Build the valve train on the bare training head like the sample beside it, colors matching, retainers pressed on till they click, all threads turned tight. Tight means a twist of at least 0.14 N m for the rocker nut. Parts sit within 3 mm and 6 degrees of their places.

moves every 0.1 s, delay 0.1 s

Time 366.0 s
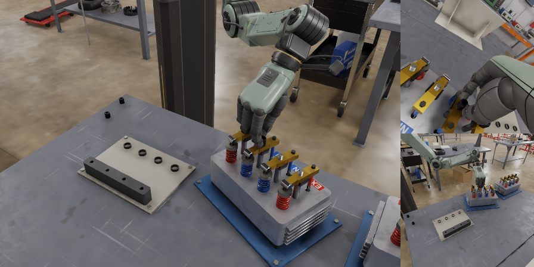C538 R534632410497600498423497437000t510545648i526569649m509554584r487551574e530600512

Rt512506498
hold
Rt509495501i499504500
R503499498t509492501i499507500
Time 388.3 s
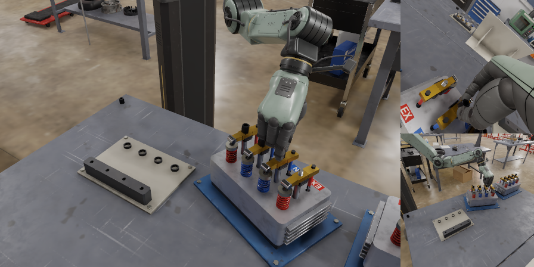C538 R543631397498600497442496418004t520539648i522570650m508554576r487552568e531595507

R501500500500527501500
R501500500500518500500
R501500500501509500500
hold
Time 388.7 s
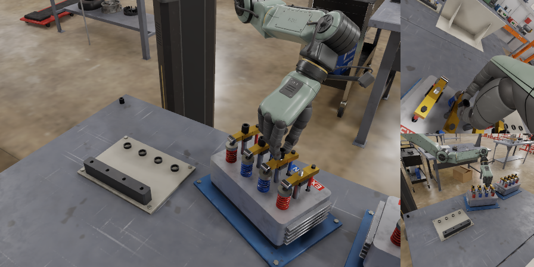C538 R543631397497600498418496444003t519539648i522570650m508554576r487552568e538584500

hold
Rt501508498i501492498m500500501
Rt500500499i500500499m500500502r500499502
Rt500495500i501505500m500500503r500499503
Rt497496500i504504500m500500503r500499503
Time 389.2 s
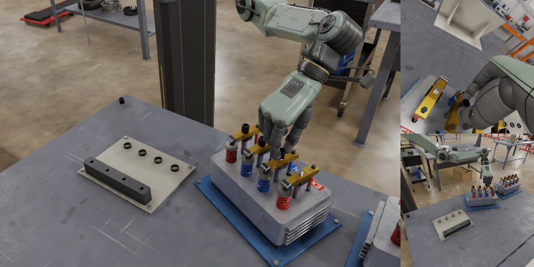C538 R543631397497600499417496444005t519539648i522572650m508554577r487551569e538583499

Rt491499500i508500500m500500503r500500503
Rt487505500i511495500
Rt488508500i511492500m500500502r500500502
Rt494508500i506493500m500500502
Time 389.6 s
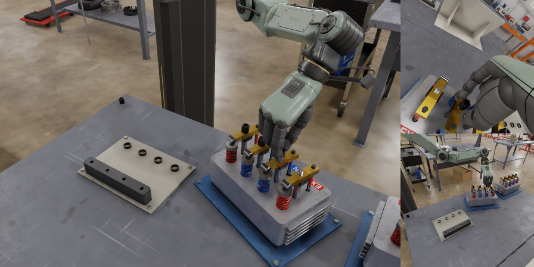C538 R544631397497600499417497444005t509538648i532572650m508554580r487551572e538583499

Rt502508500i500492499r500500501
Rt507509500i495491498m500500502r500500501
Rt508508499i494491497
Rt509505500i496496499
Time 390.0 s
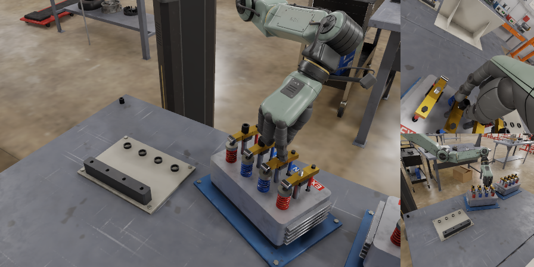C538 R543631397497600499417497444000t507546649i534563650m508553582r487551573e538583499

Rt509504499i496496498r500500501
Rt510504499i496496498
Rt509505498i495496497
Rt510505498i495495497
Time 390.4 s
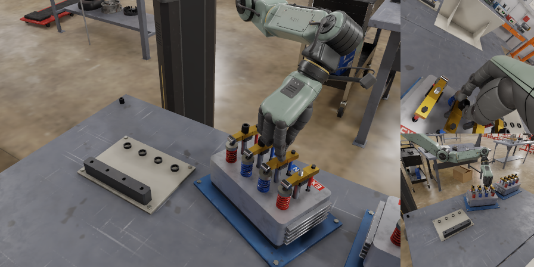C538 R543631397497600499417497444000t510543649i531567650m508553583r487551574e538583499

Rt510506497i494494497
Rt510507497i495493497m500500501
Rt509508497
hold
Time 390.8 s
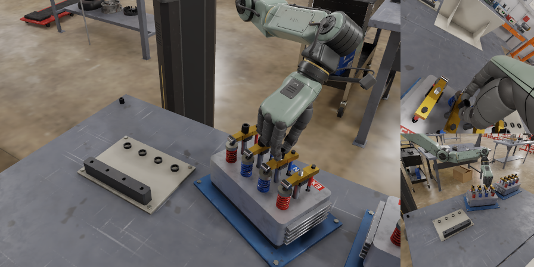C538 R543631397497600499417497444003t517540648i523570650m508553583r487551574e538583499

Rt503498500i499502500
Rt502495500i499505500
Rt499495500i500504500
Rt494498500i506501500
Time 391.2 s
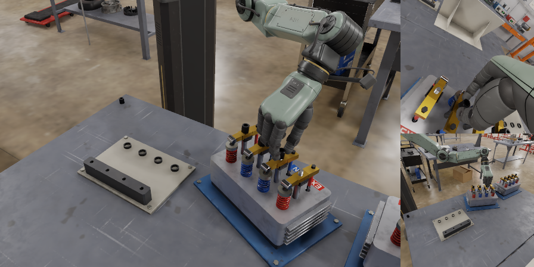C538 R543631397497600499417497444008t521537648i522574650m508554584r487551574e538583499

Rt487503500i511497500
Rt486508500i513493500
Rt490509500i509492500
Rt498509500i502492499
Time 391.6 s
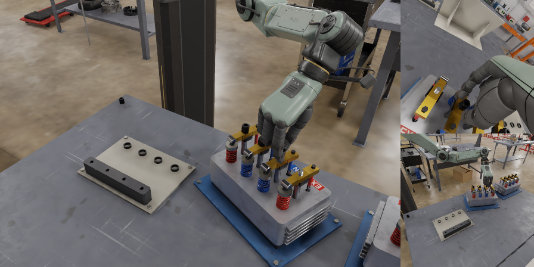C538 R543631397497600499417497444003t507540648i534570651m508554584r487551574e538583499

Rt505509499i496491498
Rt508509499i494491497
Rt508505500i496495499
Rt508504500
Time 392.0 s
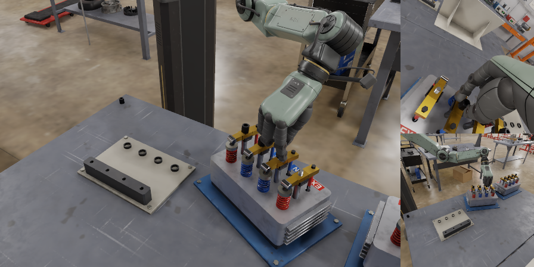C538 R543631397497600499417497444000t507546648i533564650m508554584r487551574e538583499

Rt509504499i497496498
Rt510504498i496496497
Rt510504498i494496497
Rt510505498i494495497
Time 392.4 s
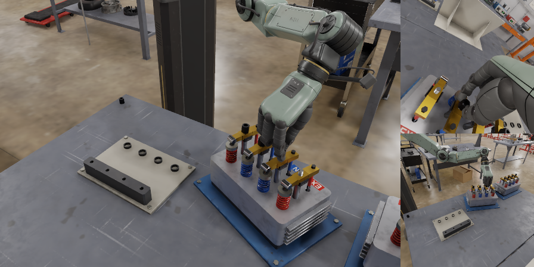C538 R543631397497600499417497444000t511543648i530567650m508554584r487551574e538583499

Rt511506498i495494498
Ri496492497
Rt509508497
Rt504499500i498501500
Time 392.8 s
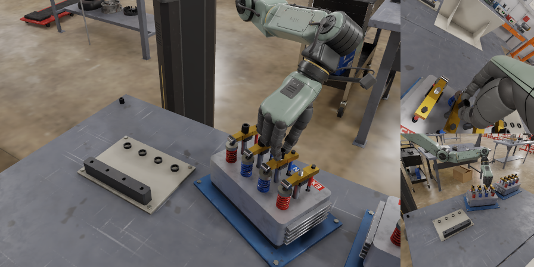C538 R543631397497600499417497444003t518540649i523571651m508554584r487551574e538583499

Rt502496500i499504500
Rt500495500
R500500500t496497500i504502500
Rt490501500i510499500
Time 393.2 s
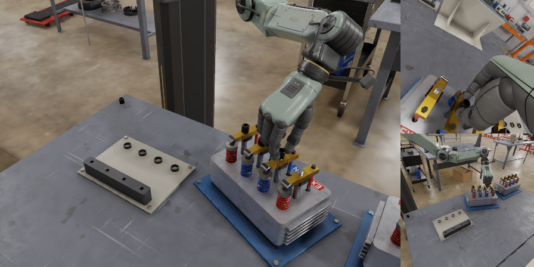C538 R543631397497600499417497444009t520536648i521574650m508554584r487551574e538583499

Rt486506500i513495500
Rt487508500i511493500
Rt495508499i505492499
Rt502509499i498491498
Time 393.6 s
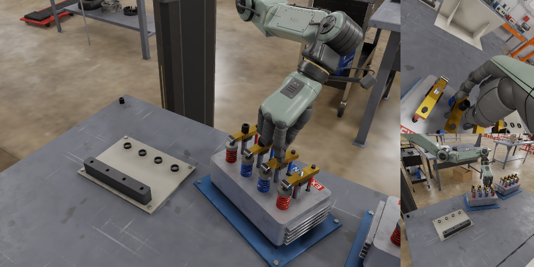C538 R543631397497600499417497444001t505541649i536569651m508554584r487551574e538583499

Rt508509499i495490497
Rt509506500i495494498
hold
Rt508504499i496496498
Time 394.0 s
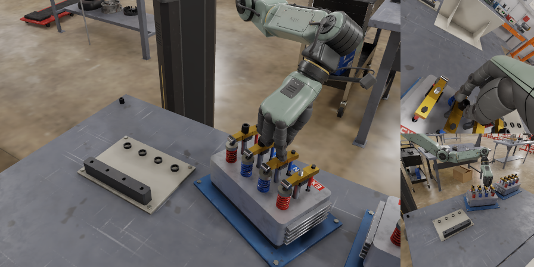C538 R543631397497600499417497444000t508545648i533564650m508554584r487551574e538583499

Rt509505499i496496498
Rt510505498i495496498
Rt511505498i495495498
Rt511506497i495494497
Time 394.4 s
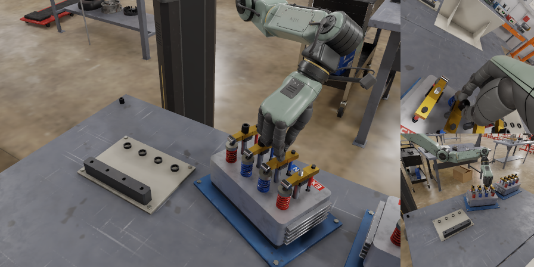C538 R543631397497600499417497444000t511542649i529568650m508554584r487551574e538583499

Rt510507497i495493497
Rt509509497
Rt504500500i497501500
Rt503497500i499503500
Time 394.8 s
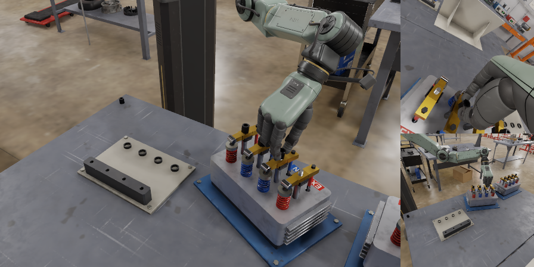C538 R543631397497600499417497444004t519539648i522570650m508554584r487551574e538583499

Rt501496500i499504500
Rt499497500i502503500
Rt492499500i507501500
Rt487504500i512496500
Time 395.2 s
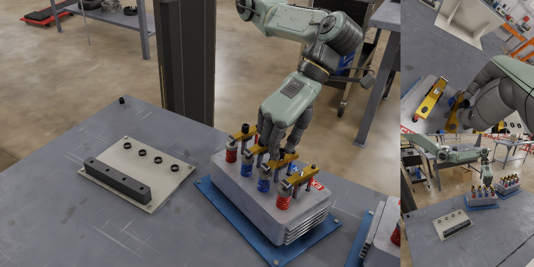C538 R543631397497600499417497444009t519536648i522574650m508554584r487551574e538583499

Rt486508500i513493500
Rt492509500i508492500
Rt500509500i501492499
Rt506509499i495491498
